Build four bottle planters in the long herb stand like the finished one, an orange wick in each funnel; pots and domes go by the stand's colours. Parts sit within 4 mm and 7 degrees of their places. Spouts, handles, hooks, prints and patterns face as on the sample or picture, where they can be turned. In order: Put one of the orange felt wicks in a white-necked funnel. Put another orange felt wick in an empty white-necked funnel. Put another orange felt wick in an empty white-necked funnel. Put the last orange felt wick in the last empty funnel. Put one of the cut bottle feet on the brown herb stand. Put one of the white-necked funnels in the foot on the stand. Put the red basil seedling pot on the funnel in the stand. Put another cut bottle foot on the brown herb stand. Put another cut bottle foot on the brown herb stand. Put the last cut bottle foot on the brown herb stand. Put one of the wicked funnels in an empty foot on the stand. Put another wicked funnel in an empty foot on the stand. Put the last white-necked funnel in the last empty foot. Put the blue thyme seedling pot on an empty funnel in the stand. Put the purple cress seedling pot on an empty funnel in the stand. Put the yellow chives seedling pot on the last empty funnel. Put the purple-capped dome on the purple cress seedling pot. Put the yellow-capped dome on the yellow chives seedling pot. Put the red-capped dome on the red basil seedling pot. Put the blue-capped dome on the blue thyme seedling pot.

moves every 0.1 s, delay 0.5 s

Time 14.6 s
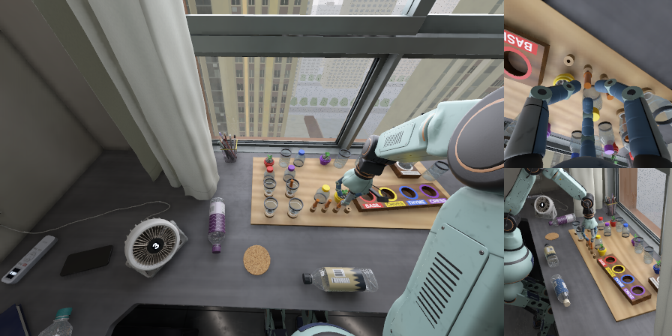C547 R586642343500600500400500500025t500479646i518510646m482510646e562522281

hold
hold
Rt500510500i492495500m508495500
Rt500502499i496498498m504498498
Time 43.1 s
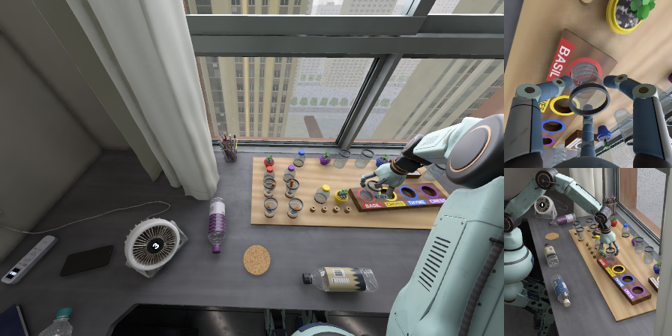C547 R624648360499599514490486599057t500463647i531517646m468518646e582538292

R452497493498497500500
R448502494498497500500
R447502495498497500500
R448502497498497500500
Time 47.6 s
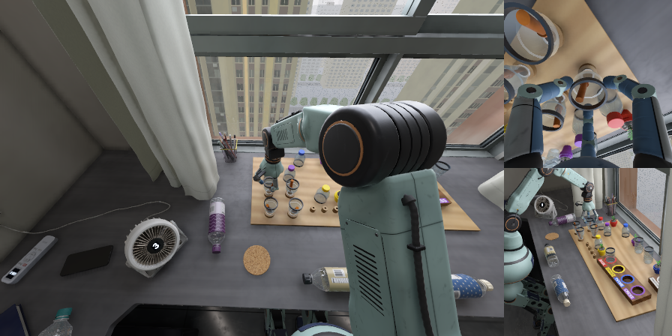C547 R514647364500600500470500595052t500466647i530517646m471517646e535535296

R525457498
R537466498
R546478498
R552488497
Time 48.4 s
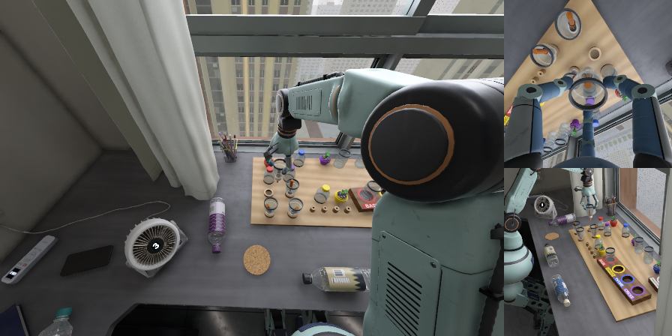C547 R524617364500600500470499595052t500466646i529517646m471517646e542523284

R554497497
R554496497
R554496497
R554497497
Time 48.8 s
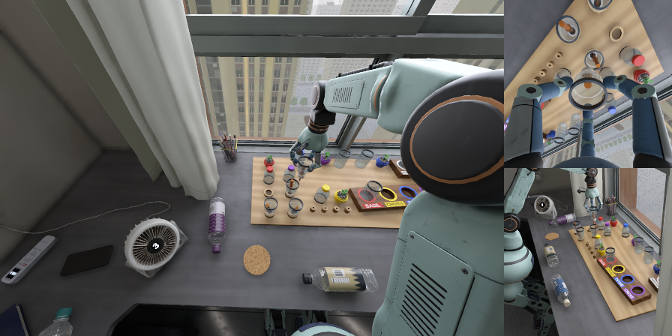C547 R545613363499600500469499595052t500466646i529517646m470517646e549521281

R555497497
R555496497
R554498497
R553499497
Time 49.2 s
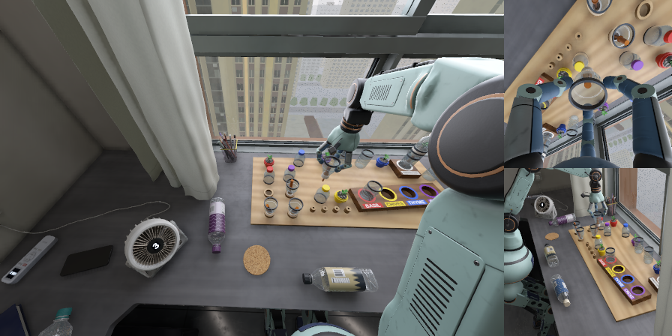C547 R571611362499600500469500595052t500466646i529517646m470517646e556521281

R552502497
R548505497
R537508498
R524510499
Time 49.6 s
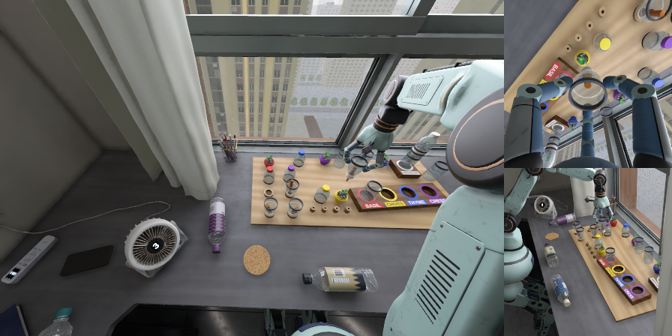C547 R592610361499600500469499595052t500466646i529517646m470517646e565524283

R512508500
R504504500
hold
hold
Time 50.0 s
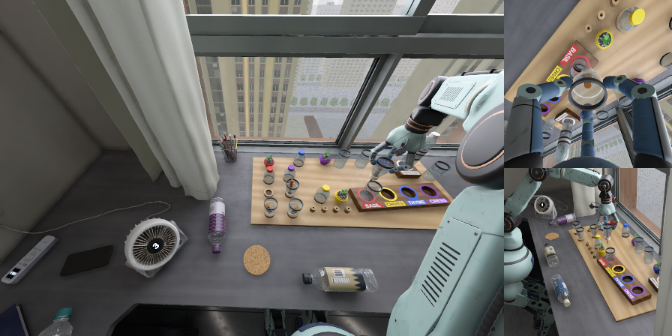C547 R618611360499600500469500595052t500466646i529517646m470517646e575530287

hold
R500507500
R500517500
R500529501
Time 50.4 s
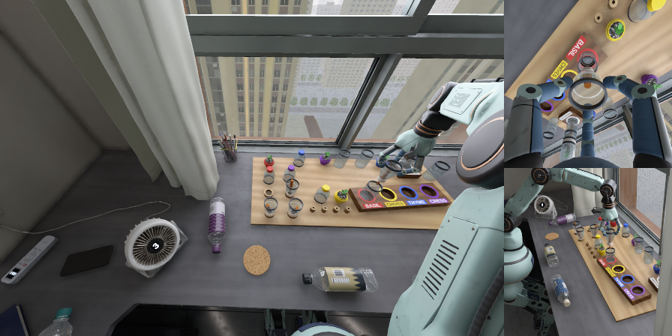C547 R625614360500600500469500595052t500466646i529517646m470517646e579532288

R500538501
R500540500
R500536500
R500527500
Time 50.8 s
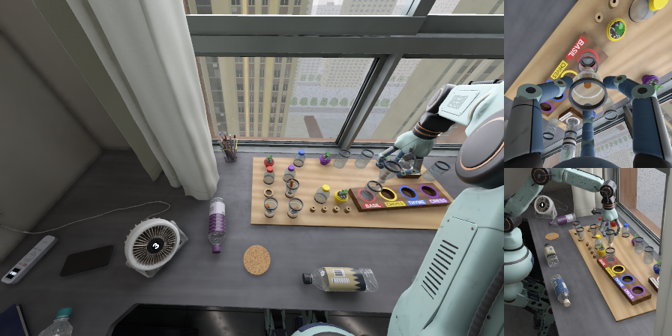C547 R625616360500600500469500595052t500466646i529517646m470517646e579533289

R500517500
R500509500
hold
hold
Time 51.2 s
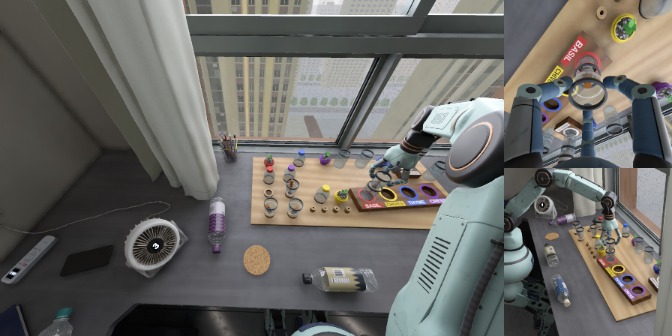C547 R624630360500600500470500595052t500466646i529517646m470517646e580536292

hold
R500501500t500503499i498498499m504498498
Rt500501500i499499500m502499500
R500501500t500499500i501501500m499500500
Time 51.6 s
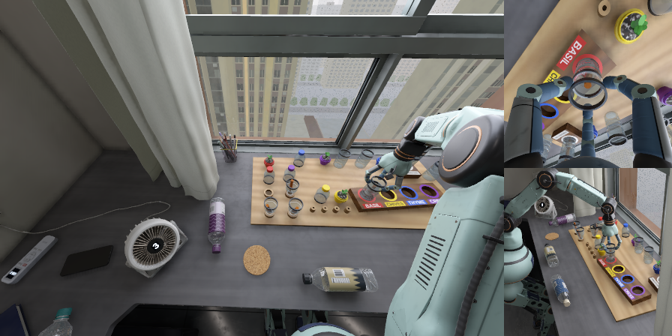C547 R625638360500600500470500595052t500466646i529517646m470517646e582539294

R500500500t500497500i503502500m497502500
R500493500t500495500i504503500m495502500
R499484500t500491500i508505500m492505500
R497471501t500493500i506504500m494504500
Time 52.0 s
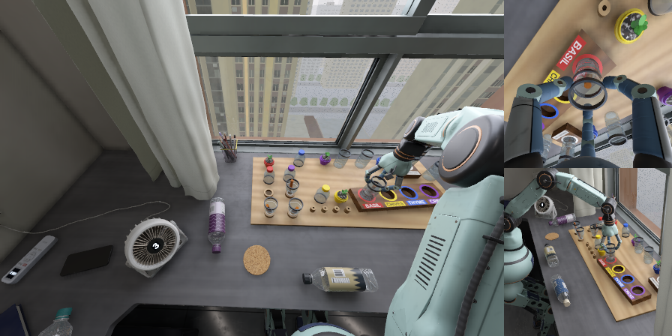C547 R625638360500600500470500595052t500466646i529516646m470517646e581539294

R493464504500499500500t500496500
R481470509
R469482514501498500500
R460494520502498500500
R453503523502498500500
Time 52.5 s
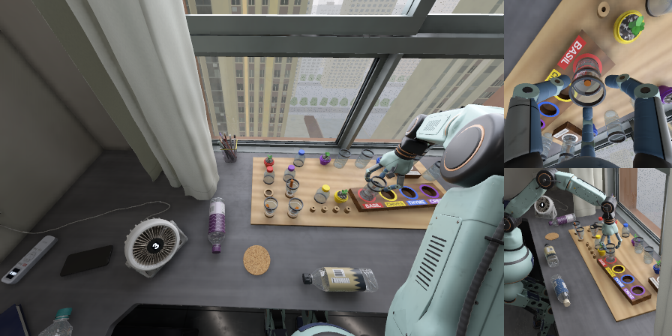C547 R624635360500600500470500595063t500460647i534519646m466519646e581538293

R450508524502497500500
R449508524502497501500
R450508524502497501500
R450508525502497501500
